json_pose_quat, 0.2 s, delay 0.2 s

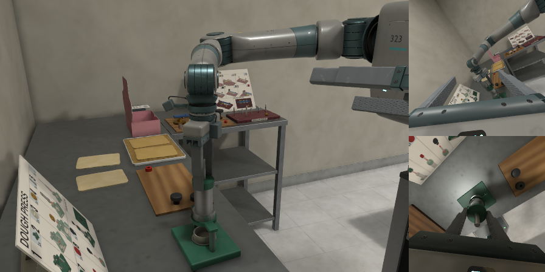R 615 -151 202, 0 0 -100, -68 -73 0, 56. L 489 153 477, 28 -96 -7, -87 -22 -44, 128. Base. Camera 885 560 583, -34 -88 -33, -93 36 -1
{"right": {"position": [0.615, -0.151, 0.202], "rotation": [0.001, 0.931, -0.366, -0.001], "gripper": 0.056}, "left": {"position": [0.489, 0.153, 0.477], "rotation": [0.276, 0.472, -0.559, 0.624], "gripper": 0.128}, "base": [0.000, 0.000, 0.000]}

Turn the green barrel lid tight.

{"right": {"position": [0.616, -0.152, 0.202], "rotation": [0.001, 0.631, -0.776, 0.003], "gripper": 0.046}}
